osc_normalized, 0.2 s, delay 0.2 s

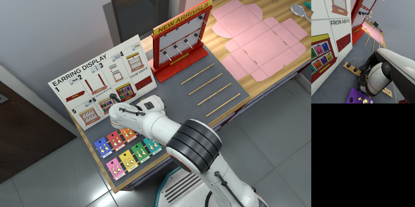R 577 4 15, 0 -6 -100, 1 -100 6, 0, tips 24 49 154, 26 78 156, 9 62 102, -14 58 91, -30 56 82. Base. Camera 259 200 1096, 30 -20 -93, -56 -83 0

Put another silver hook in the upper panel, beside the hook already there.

[0.003, 0.001, 0.011, 0.000, 0.000, 0.000, 1.00, -0.006, -0.024, 0.018, -0.005, 0.023, 0.022, 0.000, 0.000, -0.007, 0.001, 0.004, -0.012, -0.003, 0.003, -0.007, 0.000, 0.000, 0.000]
